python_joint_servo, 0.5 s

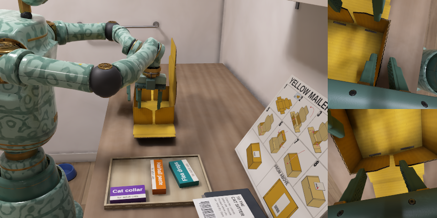R joints 95 22 -82 88 128 -120 19, 527 -82 86, -7 0 -100, 100 -5 -7, 61. L joints 100 31 -94 108 114 -67 1, 468 2 84, -1 -49 -87, -100 2 0, 22. Torso joints 242. Base. Camera 472 -1164 542, 9 91 -40, 100 -10 1
right.servo_j([1.664, 0.377, -1.424, 1.528, 2.232, -2.100, 0.335])
right.gripper.move(0.061)
left.servo_j([1.744, 0.541, -1.635, 1.879, 1.982, -1.177, 0.021])
left.gripper.move(0.022)
torso.move(0.242)
base.move(0.000, 0.000, 0.000)

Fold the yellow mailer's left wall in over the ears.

right.servo_j([1.647, 0.377, -1.426, 1.531, 2.210, -2.090, 0.331])
right.gripper.move(0.062)
left.servo_j([1.783, 0.732, -1.603, 1.881, 2.164, -1.276, -0.157])
